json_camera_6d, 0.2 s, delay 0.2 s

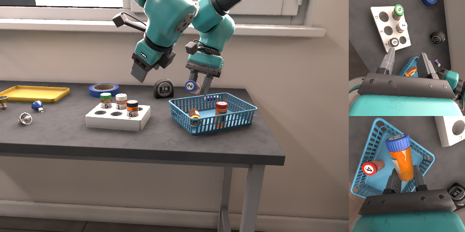R 68 -79 820, -29 95 8, -89 -30 34, 31. L -73 -123 717, -36 48 80, 54 -59 59, 54. Camera 335, 2 -92 -38
{"right": {"position": [0.068, -0.079, 0.820], "rotation": [-0.343, -0.029, -0.939, -0.894, -0.297, 0.335], "gripper": 0.031}, "left": {"position": [-0.073, -0.123, 0.717], "rotation": [-0.761, -0.647, 0.045, 0.541, -0.595, 0.595], "gripper": 0.054}}

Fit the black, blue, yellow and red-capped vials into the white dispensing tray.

{"right": {"position": [0.024, -0.098, 0.787], "rotation": [-0.457, -0.458, -0.762, -0.666, -0.391, 0.635], "gripper": 0.021}, "left": {"position": [-0.044, -0.170, 0.693], "rotation": [-0.922, -0.388, -0.005, 0.329, -0.789, 0.519], "gripper": 0.054}}
